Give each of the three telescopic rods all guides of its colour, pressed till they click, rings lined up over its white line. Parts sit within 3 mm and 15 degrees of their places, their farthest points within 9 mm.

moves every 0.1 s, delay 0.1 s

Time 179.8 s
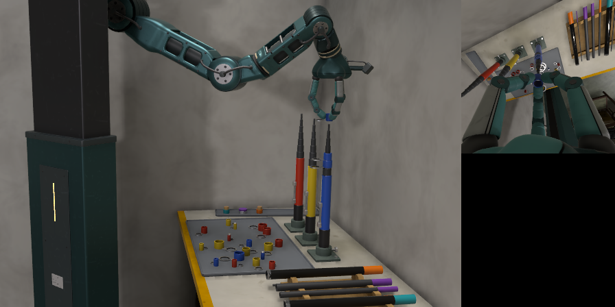C510 R562538633500600500433500426013t500485651i513507652m486508652e497514639

hold
hold
hold
R500493500
R499487500499500499500
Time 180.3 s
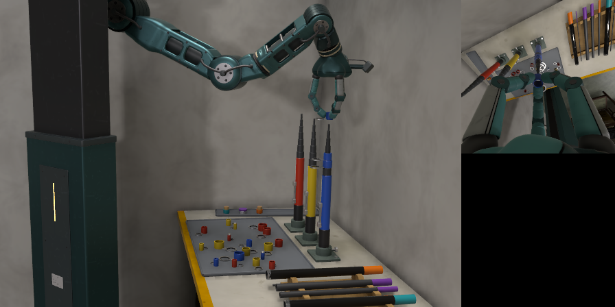C510 R562538633500600500433500426013t500485651i513507652m486508652e497513639

R493489500498500496500
R485498501496499493500
R476517500494499489500
R470535499493499487500
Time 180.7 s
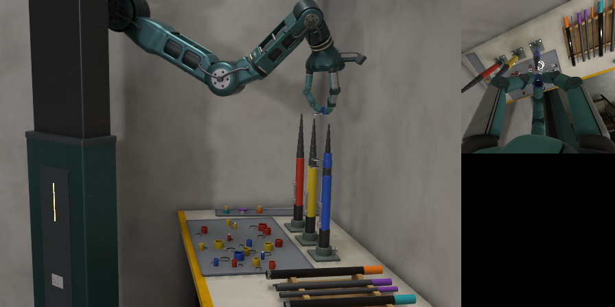C510 R559535633508600496433502426013t500485651i513507652m486508652e495517640

R467549498494500490500
R468556497496501493500
R472561496499503497500
R475563494501505500500
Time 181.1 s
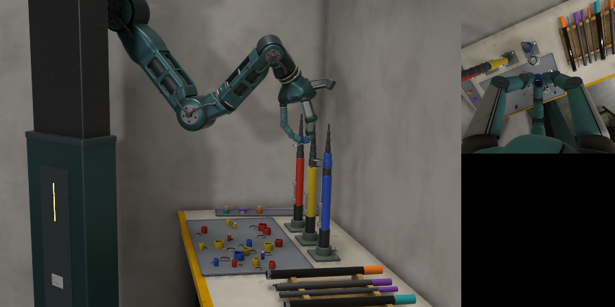C510 R545557632522597488433506426013t500485651i513507652m486508652e475541644

R479564493502506503500
R483566492503507504500
R488566492505510505500
R491565491506512506500
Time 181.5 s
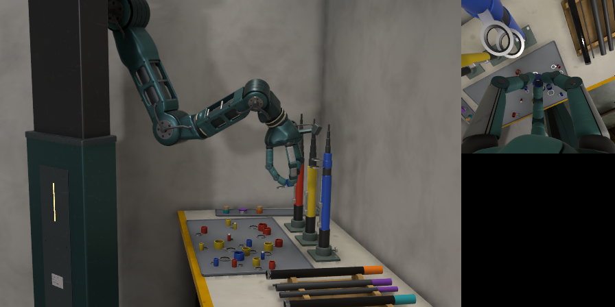C510 R536586629517598490426506433013t500485651i513507652m486508652e459552649

R496564490506512507500
R501561490506512507500
R503554491504511506500
R504547493503509505500
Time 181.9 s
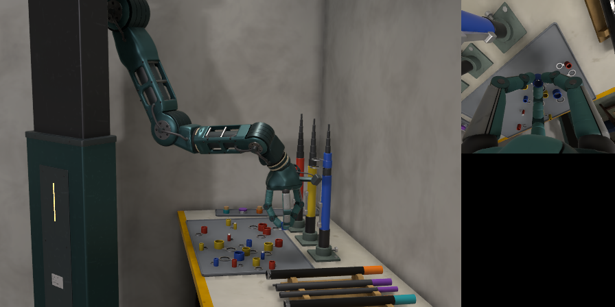C510 R535613624505600498414503448013t500485651i513507652m486508652e458552648

R503537496502505503500
R501528498501502501500
R500518500500501500500
R500510501t500505498i492496496m507496496
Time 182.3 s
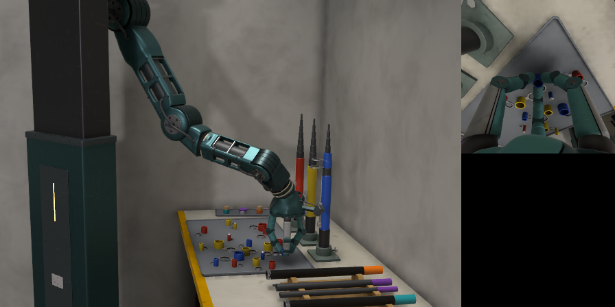C510 R535629623500600500411500454013t500485651i513507652m486508652e465547644

R501505500t500502499i497499499m503499499
R500503500t500499500i501500500m499500500
Rt500499500i501501500m499501500
Rt500498500i502501500m498501500
